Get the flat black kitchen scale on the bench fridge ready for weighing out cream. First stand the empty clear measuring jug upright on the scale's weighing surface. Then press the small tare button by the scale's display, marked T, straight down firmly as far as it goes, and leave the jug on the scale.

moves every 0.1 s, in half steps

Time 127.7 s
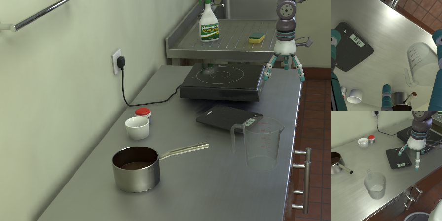C524 R589658666500600500473500404119t500431623i559534623m441534623e631564660

R501500501
Rt500497499i503502499m497502499
Rt500487494i511506494m489506494
Rt500476485i521512485m479512485
Rt500472479i525514479m475514479
Rt500479481i520511480m480511480
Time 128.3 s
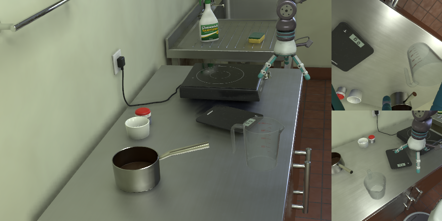C524 R589658666500600500473500404119t500406607i580546609m420546609e631564660

hold
hold
hold
R499500499500498500500t500499499i501501499m499501499
R487504479500488500500t500507506i491495509m509495509
R474508455500478503500t500511508
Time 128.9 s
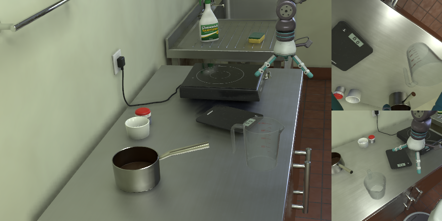C524 R588659665500600500476500403119t500401602i585549603m415549603e631564659

R466512441500468503500t500510507i495497505m505497505
R466514441500464503500t500502500i496497503m504497503
R470512445500462503500t500499498i499500500m501500500
R471510449500460503500t500501500i495497503m505497503
R474510452500460503500t500501500i499499501m501499501
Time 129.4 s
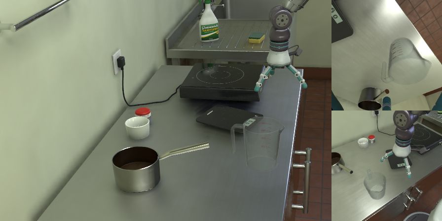C524 R579662650498600500507500400119t500413610i576544611m424544611e624568653

R473512454500460503500
R473512454500462503500
R473512454500462503500
R473512451500462503500
R471514449500460503500
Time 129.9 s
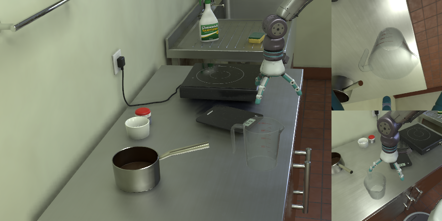C524 R572665637496600499541501409119t500413610i576544611m424544611e618572647

R468518444500462503500
R467520439499464504500
R468522444499474504500
R474520455500484503500
R486512475
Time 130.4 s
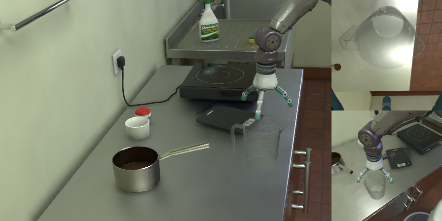C524 R564670623495600498563502422119t500413610i576544611m424544611e612580639

R497504492499498501500
hold
hold
hold
hold
hold
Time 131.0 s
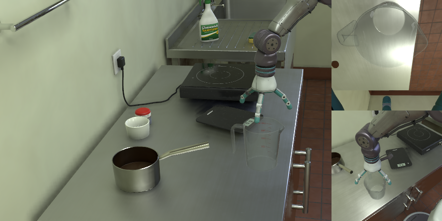C524 R563671622494600498564502423119t500413610i576544611m424544611e611581638

R501496504
hold
hold
hold
R501520501t500505504i495497503m505497503
R501542501t500501501i499499501m501499501
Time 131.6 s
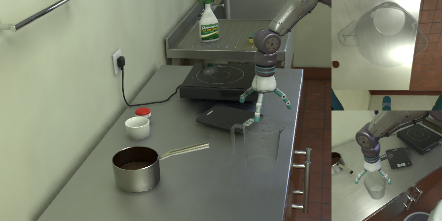C524 R563672622494600498564502423119t500413611i575543612m425543612e611581638

R500556500t500506504i492495506m508495506
R499556501t500504503i496497503m504497503
R500546503500498500500
R500534503t500503503i496498503m504498503
R501518501t500503502
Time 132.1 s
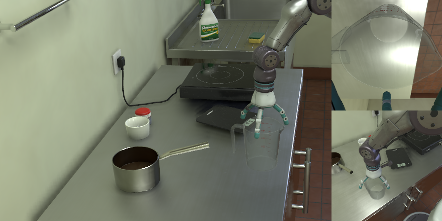C524 R563684622494600498564502424119t500419616i569540616m431540616e606588636

Rt500501501i499500501m501500501
Rt500507504i491495505m509495505
Rt500502502i499500501m501500501
Rt500505502i492495504m508495504
Rt500503502i498499502m502499502
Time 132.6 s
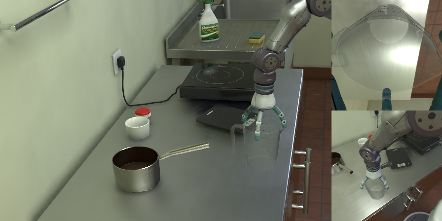C524 R562685622494600498564502424119t500424619i564537620m436537620e605588636

Rt500504502i497498502m503498502
Ri498499502m502499502
Rt500504502i497498501m503498501
Rt500504502i496498501m504498501
Rt500505502
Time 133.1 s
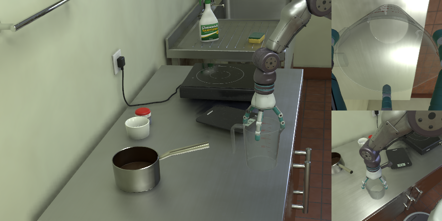C524 R563685622494600498564502423119t500430622i559534623m441534623e605588636

Rt500504501i499500500m505497500
Rt500504500m501499500
Rt500505500
Rt500503501i493496502m506497502
Rt500510503i482490504m518489504
Rt500517504i472484504m529483503
Rt500521503i472484503m531483502
Rt500521503i473485503
hold
Ri473485503m529483502
Ri473485503
R503496503
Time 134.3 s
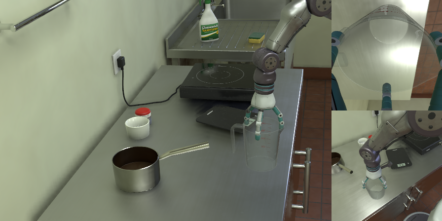C524 R562685622494600498564502424113t500437624i554531623m445532623e605588636

R503476503
R500452508500502500500
R496436527500504500500
R490434550500508500500
R484452576500514500500i473486503
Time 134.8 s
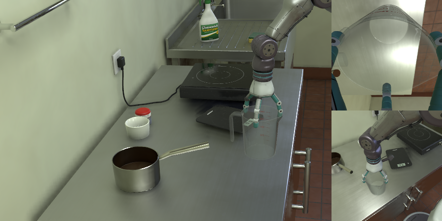C524 R562674626494600499562502422113t500437624i554531623m445532623e609582640

R477476598500518500500
R474494609500520500500i473486503
R475500610500522500500i473486503m529482502
R475502610500524500500i473486503m529482502
R477502612499526501500i473486503m529482502
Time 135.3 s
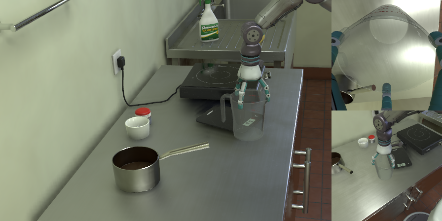C524 R555671652495600500547503412113t500437624i554531623m445532623e606583654

R477502612500526503500t499520503i473486503m529482502
R475500610500526503500t499520503i473486503m529482502
R475500610500524500500t499520503i473487503m529482502
R475500610500524500500t499520503i473487503m529482502
R475500610500522500500t499520503i473487503m529482502
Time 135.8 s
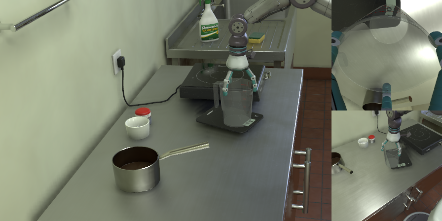C524 R548672680495600501526503404113t500437624i554531623m445532623e602591669

R478502608501518501500t499520503i473487503m529482502
R481504599501512501500t499520503i473487503m529482502
R482510586501508501500t499520503i473487503m529482502
R488518561t499520503i473487503m528482502
R493526538t499520503i473487503m528481502
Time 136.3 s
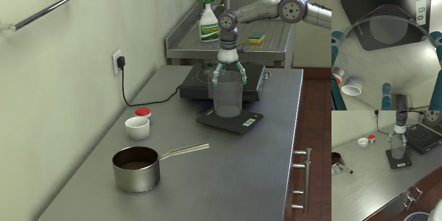C524 R543675703495600502516503401113t500437624i554531623m445532623e598607681

R497518517t499520503i473487503m528481502
Rt499520503i473487503m528481502
Rt499520503i473487503m528481502
Rt499520503i473487503m528481502
Rt499520503i473488503m528481502
Rt499520503i473488503m528481502
Rt499520503i473488503m528481502
Rt499520503i473488503m528481502
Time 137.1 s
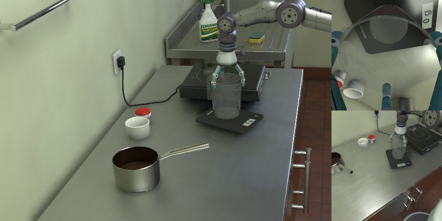C524 R542677705495600502516503401113t500437624i554531623m445532623e598610682

Rt499520503i473488503m528481502
Rt499520503i473488503m528481502
Rt499520503i473488503m528481502
Rt499520503i473488503m528480502
Rt499520503i473488503m528480502
R504502501t499520503i473488503m528480502
R504512501t498520503i473488503m528480502
R504516501t498520503i473488503m528480502
R503514500t498520503i473488503m528480502
R503508500t498520503i473489503m528480502
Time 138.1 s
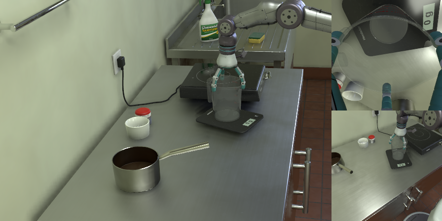C524 R542680705495600502516503401113t500437624i554531623m445532623e597611682

Rt498520503i473489503m528480502
Rt498520503i473489503m528480502
Rt498520503i473489503m528480502
Rt498520503i473489503m528480502
Rt499515503i480492503m521485503
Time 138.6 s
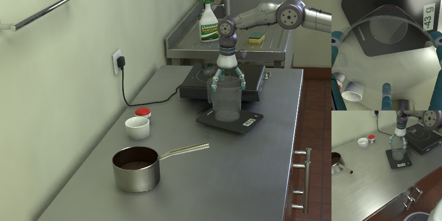C524 R542680705495600502516503401113t500437624i555531623m445532623e597611682

Rt499505501i493497502m507495502
Rt500499500i501501500m499500500
R501496501t500497500i503501500m497502500
R503492500t500495500i504502500m496502500
R504474501t500484492i514508492m486508492
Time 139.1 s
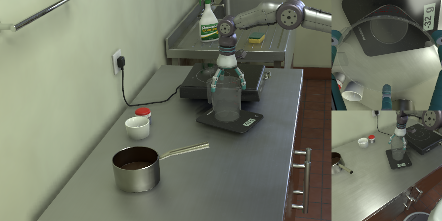C524 R542680705495600502516503401119t500432623i558534623m441534622e597611682

R508456500t500480488i515508491m486508491
R527444498501502501500t500487492i511506493m489506493
R551446494500502503500t500497498i504503497m496503497
R581466490501500504500
R600492487503500506500
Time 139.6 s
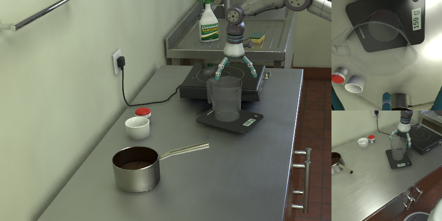C524 R551669703492600503516505401119t500417615i571541615m429541615e605593680

R610510485501500504500
R609514486501500501500
R592512489501500501500
R572510492
R544506495
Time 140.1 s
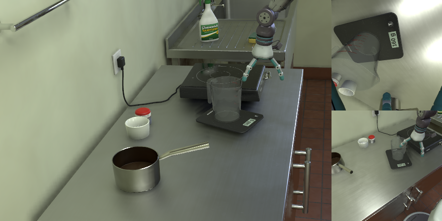C524 R574672700489599506515508401119t500418615i571541615m429541615e618576678

R520504500
hold
R501500501
hold
Rt500503502i499499501m502499501
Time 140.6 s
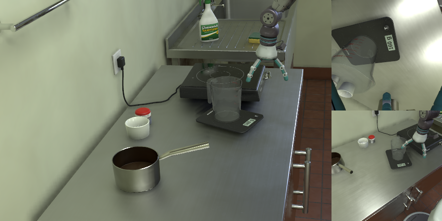C524 R576672700489599506515507401119t500418615i571541615m429541615e619576678

Rt500524512i491495506m510494507
Rt500552516i467481515m534481516
Rt500576508i455474515m549471515
Rt500585486i451472509m545474510
Rt500564478i465480502
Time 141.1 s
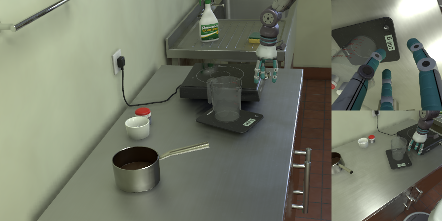C524 R576672700489599506515507401042t500491629i533519631m469518632e619576678

Rt500533483m514492500
Rt500506496m506497499
Rt500496503i494497495m508496495
Rt500488507i495497484m508496483
Rt500482509i497498469m505497468
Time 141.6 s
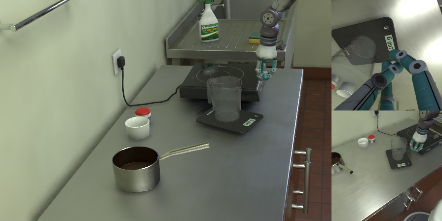C524 R576672700489599506515507401010t500517618i508504621m491505622e619576678

Rt500480508i503502468m498501465
Rt500483507i505503477m496503477
Rt500485507i502501486m499501484
Rt500495501i503502493m498501495
Rt500499500m498501497
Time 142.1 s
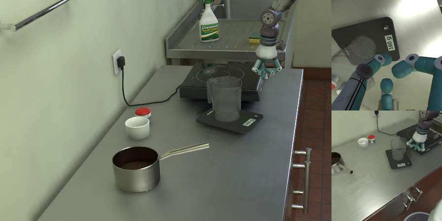C524 R576672700489599506515507401007t500501623i513507593m487507592e619576678

R501508501
R496530501
R489552503
R483572506
R480582506
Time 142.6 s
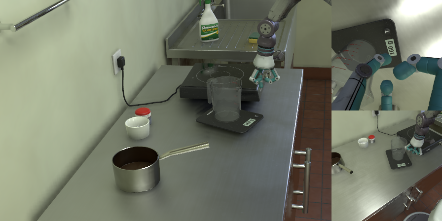C524 R573684701490599505515507401008t500500623i514508591m486508591e614582681

R482590504
R484590504
R489582503
R494570503
R499556501
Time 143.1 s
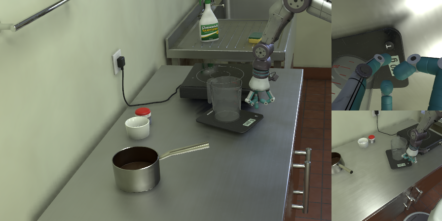C524 R570705701490599505515507401008t500500623i514508591m486508591e604598685

R501544501
R503530500
R503522500
R501516501
R501512501
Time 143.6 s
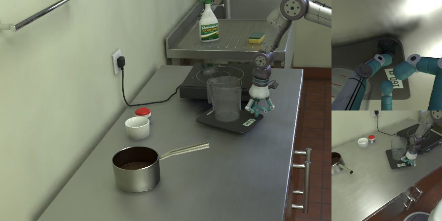C524 R569711702489599505515507401009t500501622i514508591m486508591e601605686

R503510500
Rt500498501
hold
Rt500497502
hold
Rt500496503
hold
R503490497
R503464497t500495503
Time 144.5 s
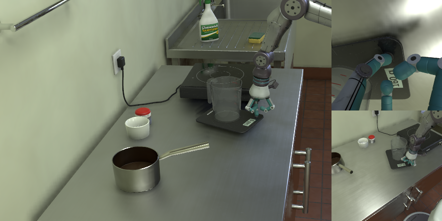C524 R570710701489599505515507401008t500500624i514508591m486508591e601604686

R506436500
R514418500t500501500
R530410498t500502499
R541408495
R547414495t500501499
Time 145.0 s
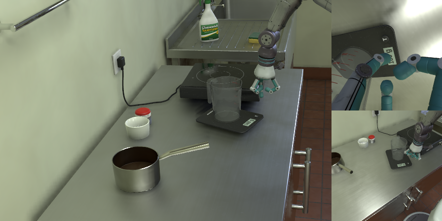C524 R575689701489599506515508401009t500499624i514508591m486508591e610588683

R545424497500500500500
R541436498
R534448497
R521468498
hold
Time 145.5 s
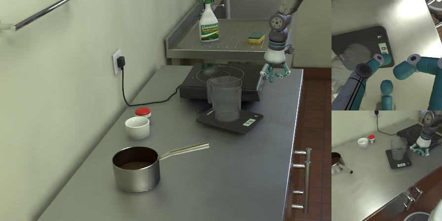C524 R583676700489599506515508401008t500500623i514508591m486508591e621575679

hold
hold
R501500501
hold
Rt500493502i501501506m499501506
Rt500473507i511506523m489506523
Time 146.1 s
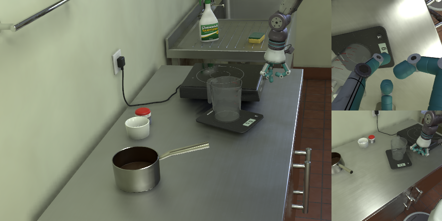C524 R583676700489599506515508401012t500496624i515508594m486508594e621575679

Rt500452505i530517532m470517532
Rt500446500i542524525m458524525
Rt500455494i533519512m467519512
Rt500474493i520512501m480512501
Ri508505498m491505498
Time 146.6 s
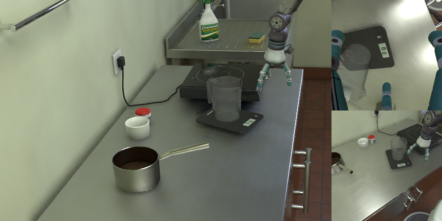C524 R583676700489599506515508401118t500433624i557533624m443533624e621575679

hold
hold
hold
hold
hold
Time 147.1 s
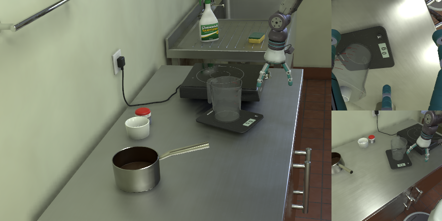C524 R583676700489599506515508401119t500431623i559534623m441534623e621575679

hold
hold
hold
hold
hold
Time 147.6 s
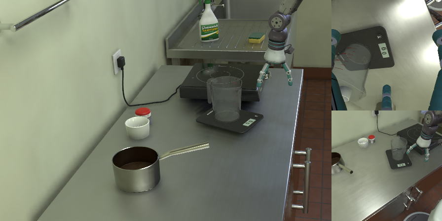C524 R583676700489599506515508401119t500431623i559534623m441534623e621575679

done
